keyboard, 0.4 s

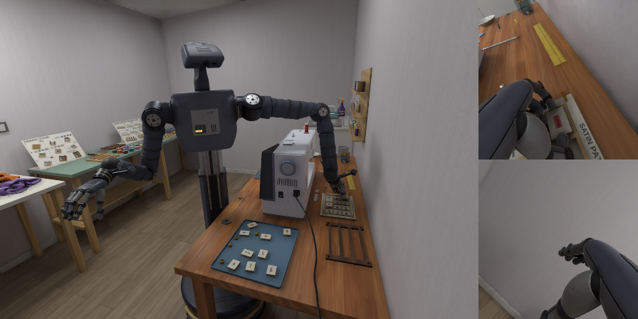R -529 376 674, -5 85 -53, -7 -53 -85, 96, tips 15 -12 123, 21 106 124, 4 106 125, -13 107 122, -28 104 102. L 544 628 1151, 33 94 -12, -36 1 -93, 24, tips 17 -20 107, 16 -74 108, 6 -45 64, -10 -43 58, -22 -41 52. Base. Camera 644, -2 30 95, 100 7 0

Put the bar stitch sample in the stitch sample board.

L> x1 thumb 0 4 1 index 0 -3 1 ring 0 1 0
